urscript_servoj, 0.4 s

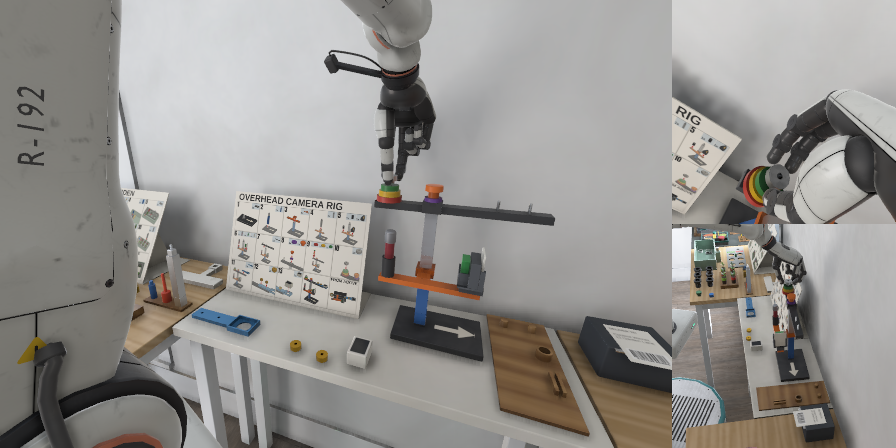R joints -7 4 93 -5 54 -30, 657 127 382, 1 1 -100, 95 32 1, 30, tips 20 39 176, 38 89 178, 7 91 177, -14 60 83, -31 58 75. Torso joints 472. Camera 74 -211 481, 72 62 -31, 65 -76 1
servoj([-0.1305, 0.0750, 1.6152, -0.0844, 0.9424, -0.5157])
rq_move(200)
set_thumb([0.020, 0.039, 0.176])
set_index([0.038, 0.089, 0.178])
set_middle([0.007, 0.091, 0.177])
set_ring([-0.014, 0.060, 0.083])
set_little([-0.031, 0.058, 0.075])
set_torso([0.472])

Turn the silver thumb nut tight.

rq_move(215)
set_thumb([0.013, 0.046, 0.176])
set_index([0.042, 0.079, 0.177])
set_middle([0.016, 0.090, 0.177])
set_ring([-0.014, 0.059, 0.086])
set_little([-0.030, 0.057, 0.078])
